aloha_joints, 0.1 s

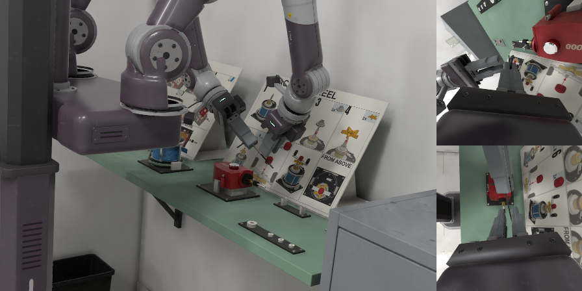R joints 16 27 29 108 67 41 4, 406 -146 142, 12 59 -79, 97 9 22, 16. L joints -18 14 63 86 110 48 -115, 400 -84 143, 19 -80 -57, 57 57 -59, 2. Torso joints 705. Base. Camera -615 -1272 511, 59 77 -24, 80 -59 8
[-0.309, 0.249, 1.107, 1.502, 1.911, 0.838, -2.006, 0.03, 0.273, 0.463, 0.510, 1.889, 1.166, 0.719, 0.066, 0.17, 0.705, 0.000, 0.000, 0.000]

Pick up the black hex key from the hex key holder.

[-0.309, 0.265, 1.116, 1.487, 1.921, 0.840, -2.019, 0.00, 0.357, 0.416, 0.495, 1.905, 1.100, 0.745, 0.125, 0.17, 0.711, 0.000, 0.000, 0.000]
